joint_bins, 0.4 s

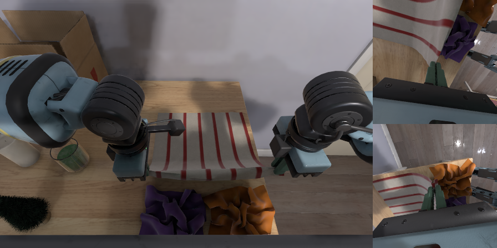R joints 90 53 -67 134 -98 103 -15, 357 -215 949, 0 -1 -100, -100 -4 0, 7. L joints 112 33 -93 128 87 -87 8, 351 98 948, 0 -1 -100, -100 -4 0, 2. Torso joints 439. Base. Head 0 52. Camera 171 0 1344, 62 0 -78, 0 -100 0

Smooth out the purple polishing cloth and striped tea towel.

144 129 126 130 143 130 133 13 135 128 135 129 140 123 129 0 128 128 128 128 128 128
